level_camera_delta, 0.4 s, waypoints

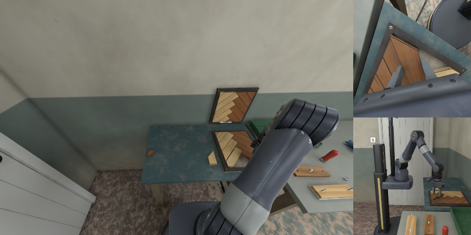R 476 663 390, 0 100 0, -66 0 -75, 49. Base. Camera 733, 0 66 75, 100 0 0

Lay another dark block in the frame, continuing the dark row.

R506507501500503500488 B500500500
